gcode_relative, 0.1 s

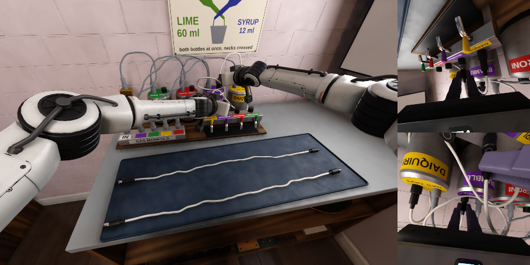R 837 -185 206, 89 23 -41, -25 97 0, 16. L 728 -183 140, 75 -53 -40, 57 82 0, 16. Base. Camera 154 -9 470, 76 -8 -65, -11 -99 0

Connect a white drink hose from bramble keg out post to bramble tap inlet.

T1 G91 G1 X0.0 Y0.0 Z0.0 A0.0 B0.0 C0.0 S0.3
T2 G91 G1 X0.0 Y-0.4 Z-0.5 A0.0 B0.0 C0.0 S0.0
